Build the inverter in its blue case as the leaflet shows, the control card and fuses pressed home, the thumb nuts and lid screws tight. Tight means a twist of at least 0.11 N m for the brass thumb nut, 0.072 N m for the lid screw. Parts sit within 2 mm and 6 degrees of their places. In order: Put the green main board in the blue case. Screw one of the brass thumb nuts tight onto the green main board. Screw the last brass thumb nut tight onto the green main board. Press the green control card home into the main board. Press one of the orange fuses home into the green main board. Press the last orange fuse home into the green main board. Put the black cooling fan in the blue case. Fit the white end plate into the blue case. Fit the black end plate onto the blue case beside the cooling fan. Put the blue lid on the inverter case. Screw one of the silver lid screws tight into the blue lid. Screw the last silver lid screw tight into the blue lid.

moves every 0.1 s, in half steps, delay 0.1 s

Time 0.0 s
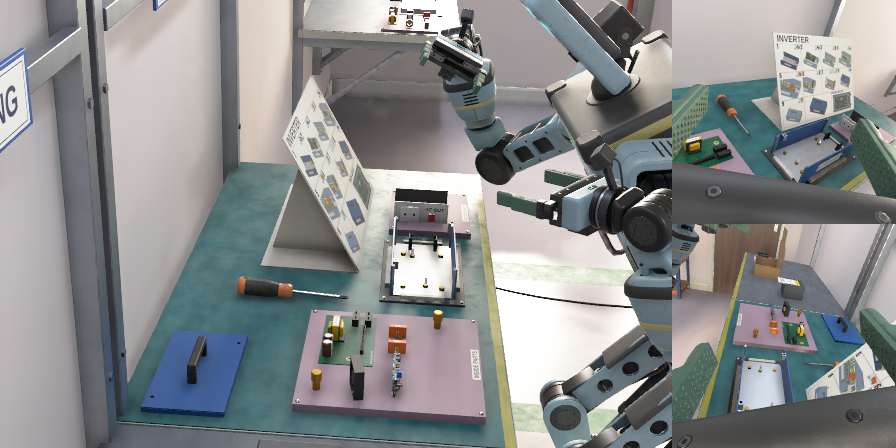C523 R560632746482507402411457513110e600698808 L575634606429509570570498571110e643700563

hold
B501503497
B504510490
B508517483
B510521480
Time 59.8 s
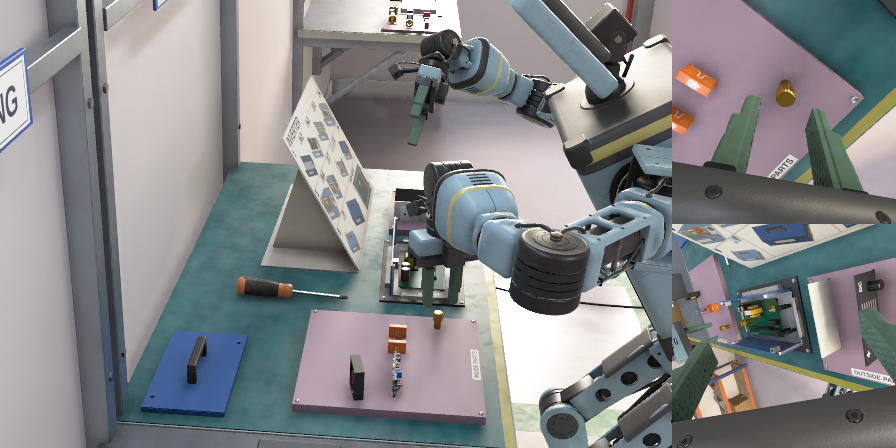C523 R544668764471565430504574567110e623669825 L551701631500600500594500534037e576646558

L502526501
hold
L500500500
hold
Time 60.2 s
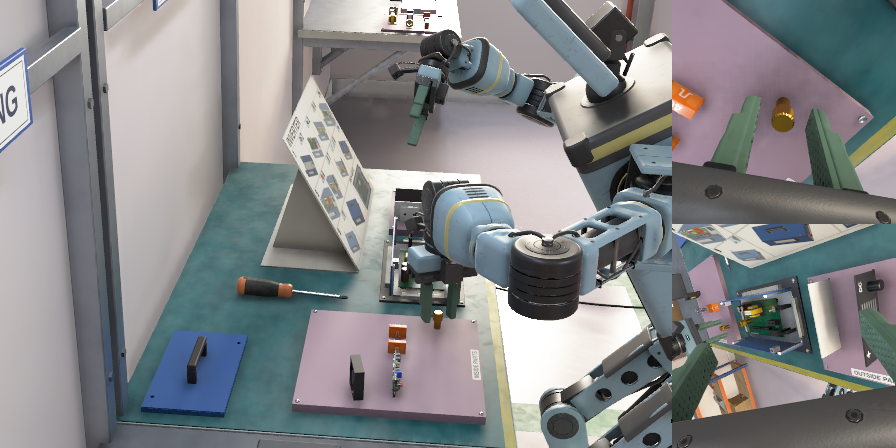C523 R544668764471565430504574567110e624669825 L551706631500600500594500534037e576647559

L500500500500500500464
hold
hold
hold
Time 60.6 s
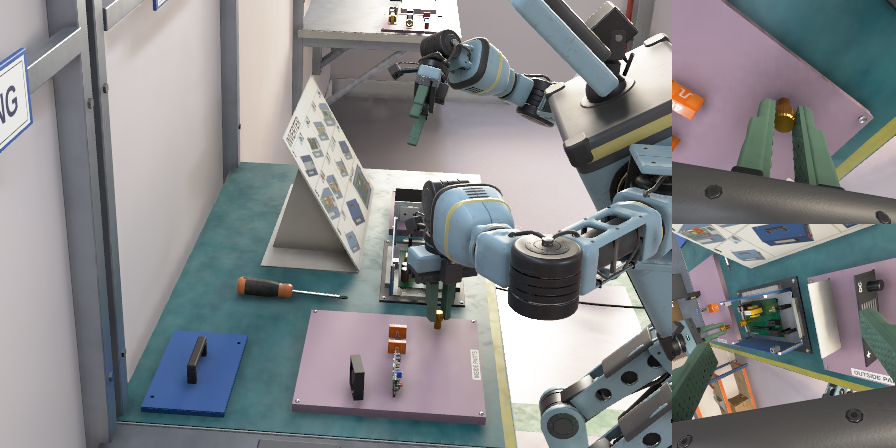C523 R544667764471565430504574567110e624669825 L551706631500600500594500534015e576647559

hold
hold
L500474500
L500446503500498500500
L497424516500486500500
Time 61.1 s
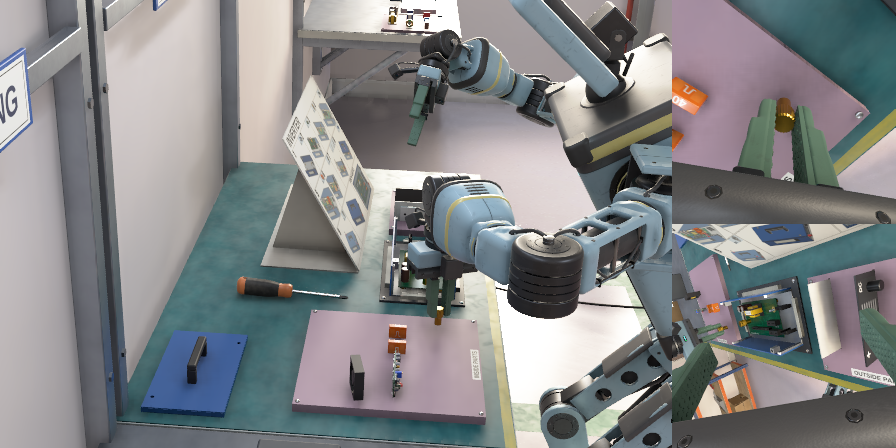C523 R544667764471565430504574567110e624669825 L551700631500600500594500534015e576645559

L496420533500470500500
Re499500502 L495442553500450500500e462462543
L492470569500434500500e453468557
L492488576500428500500e450478567
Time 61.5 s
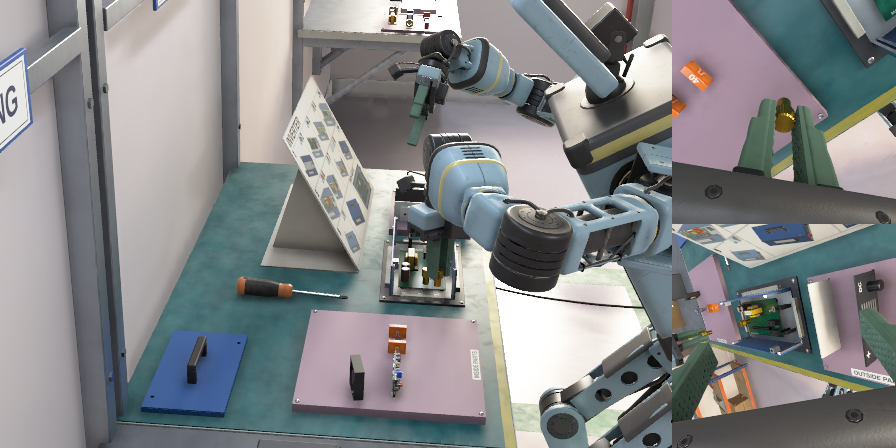C523 R544668764471565430505574567110e623669825 L550688642500600500577500564015e569638567

L493496577500428500500e454484566
L495502576500426500500e459484565
L492500576502426501500
L492500576502426501500
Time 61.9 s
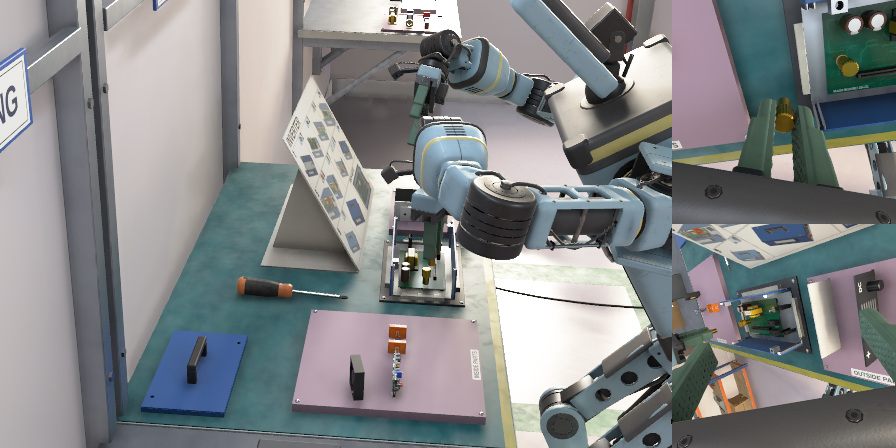C523 R544668764471565430504574567110e624669825 L548688658501600500532500595015e559634582

L493500577502426501500
L495500576500428500500
L493500575500428500500
L492500576502426501500e484484570
